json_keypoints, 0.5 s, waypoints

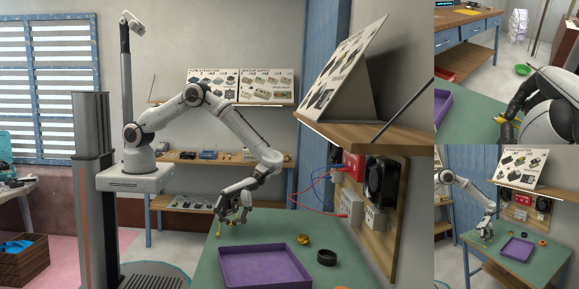R 530 -309 821, -3 -45 -89, -99 -7 8, 0, tips 25 59 154, 26 84 156, 9 65 87, -14 62 78, -32 60 71. Base. Camera 604 -1299 1297, -13 98 -18, 99 13 1
{"arm": {"points": [533.9, -254.7, 927.6, 539.7, -308.4, 820.0, 519.8, -309.9, 821.5], "thumb": [24.8, 58.8, 154.2], "index": [26.1, 84.3, 155.7], "middle": [9.4, 64.6, 87.4], "ring": [-14.3, 62.0, 78.1], "little": [-31.8, 60.0, 70.8]}, "base": [0.0, 0.0, 0.000]}

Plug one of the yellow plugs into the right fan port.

{"arm": {"points": [534.1, -254.7, 933.6, 539.5, -308.8, 826.2, 519.6, -310.2, 827.8], "thumb": [26.8, 72.8, 146.2], "index": [27.7, 72.2, 150.5], "middle": [9.4, 63.9, 88.2], "ring": [-14.4, 62.4, 78.1], "little": [-31.3, 59.7, 71.0]}, "base": [-0.1, 0.1, 0.000]}
